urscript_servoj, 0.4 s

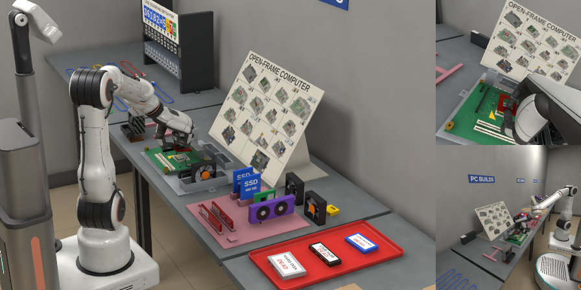R joints -45 -5 123 -55 49 76, 481 309 865, 5 17 -98, 97 -24 1, 0, tips 24 52 154, 26 79 157, 9 62 96, -14 59 85, -31 57 77. Torso joints 326. Base. Camera -586 -1582 1888, 50 76 -42, 83 -55 0
servoj([-0.7881, -0.0923, 2.1403, -0.9560, 0.8491, 1.3335])
rq_move(255)
set_thumb([0.024, 0.052, 0.154])
set_index([0.026, 0.079, 0.157])
set_middle([0.009, 0.062, 0.096])
set_ring([-0.014, 0.059, 0.085])
set_little([-0.031, 0.057, 0.077])
set_torso([0.326])
set_base([0.000, 0.000, 0.0000])

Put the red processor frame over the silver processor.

servoj([-0.7883, -0.0855, 2.1482, -0.9674, 0.8432, 1.3580])
set_thumb([0.024, 0.054, 0.153])
set_index([0.026, 0.077, 0.156])
set_little([-0.030, 0.057, 0.077])
set_base([0.000, 0.000, -0.0001])
